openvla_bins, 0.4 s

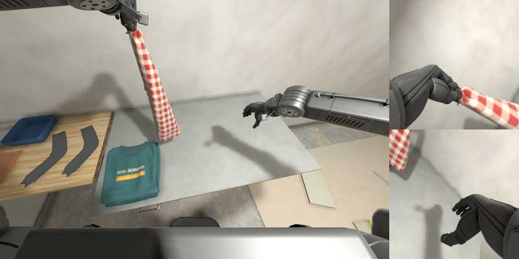R 239 -40 561, 0 61 79, -31 -75 58, 56, tips 12 5 104, 17 74 105, 3 73 105, -10 73 103, -23 75 92. L -176 -295 366, -25 10 96, -16 98 -14, 0, tips 13 -30 105, 18 -42 105, 5 -40 106, -11 -38 102, -23 -40 91. Base. Head 0 52. Camera 1590, 0 -61 -79

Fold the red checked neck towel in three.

128 128 128 128 128 128 177 128 128 128 128 128 128 128 128 128 128 128 128 128 128 128 128 128 128 128 128 128 0 128 128 128 128 128 128 128 128 128 128 128 128 128 128 128 146 47 143 128 128
